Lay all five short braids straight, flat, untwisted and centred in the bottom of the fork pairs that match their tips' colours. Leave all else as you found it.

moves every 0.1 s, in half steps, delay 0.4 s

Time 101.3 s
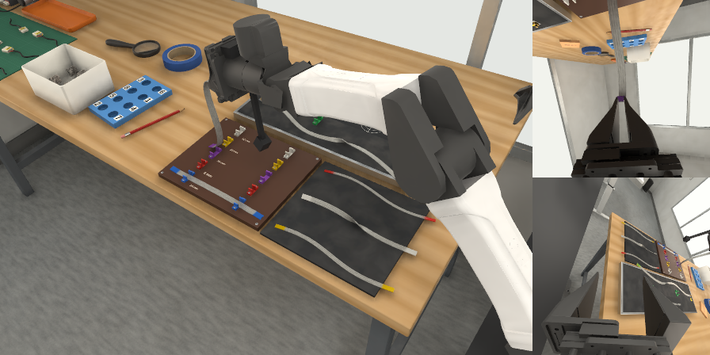C545 R610641403424552462435442550075 L468627438437527573424501435010

L537536471481500483500
L526530480487500489500
L518520487491500493500
L510510494
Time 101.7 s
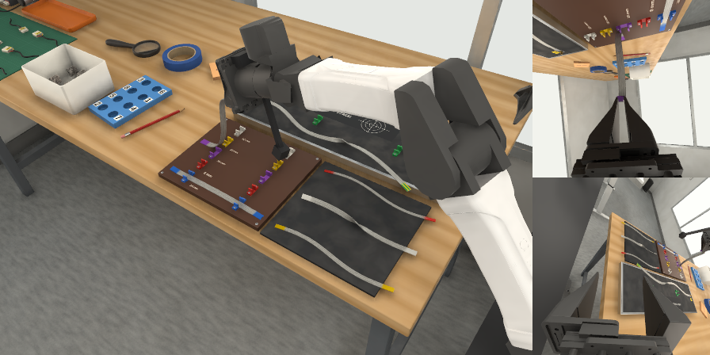C545 R610641404424552462435442550075 L476634432442546568424501435010

hold
hold
hold
L496492500500496500500
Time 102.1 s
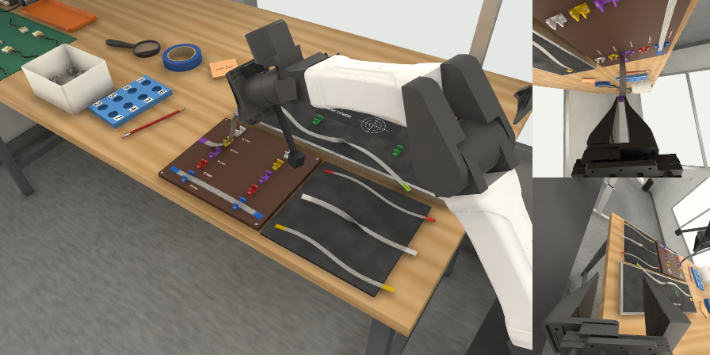C545 R610641403424552462435442550075 L482640428447557563424501435010

L489488502500494500500
L480478505500492500500
L475472508499490498500
L474468511500490500500
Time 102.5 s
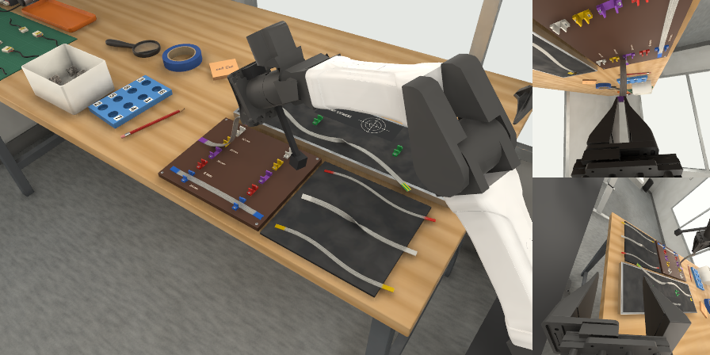C545 R610641404424552462435442550075 L482641428447558563424501435010

L470466513504492502500
L468466517510494508500
L462460522515494514500
L459460524521492520500
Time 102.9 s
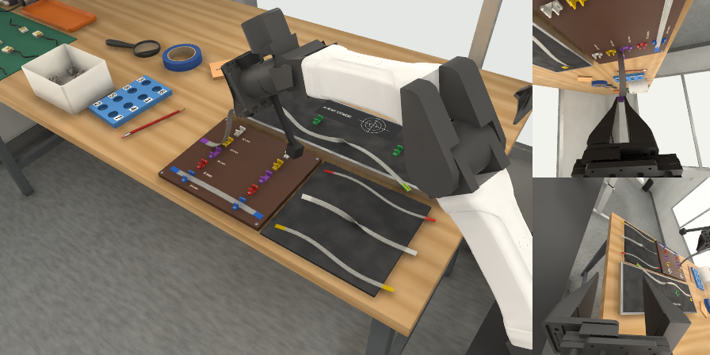C545 R610641404424552462435442550075 L478636429444558559428501431010

L456458524524492525500
L459462522525494527500
L466462520525496527500
L475468517520496523500
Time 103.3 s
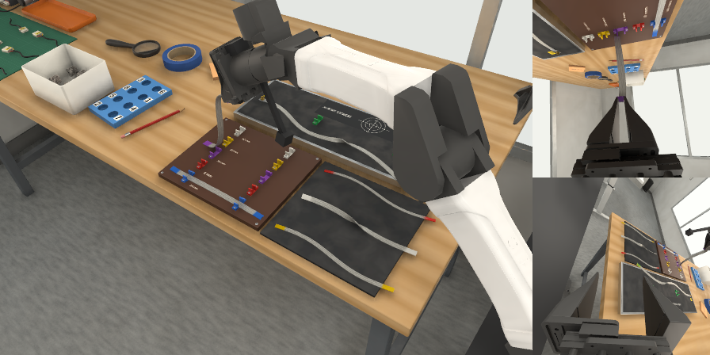C545 R610641403424552462435442550075 L471628433437548561431501428010

L481476511515498517500
L486484504
hold
L498494501
